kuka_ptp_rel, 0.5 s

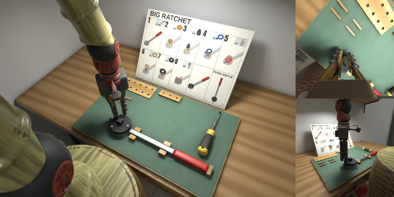R joints -16 -3 40 122 0 21 -31, 358 94 67, -1 -1 -100, 74 -68 0, 15. Torso joints 258. Camera 18 -244 654, 56 35 -75, 47 -88 -6

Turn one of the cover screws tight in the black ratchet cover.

PTP_REL {A1 -0.03, A2 -0.02, A3 0.00, A4 0.02, A5 -0.02, A6 -0.01, A7 0.05}
GRIP(0.5)
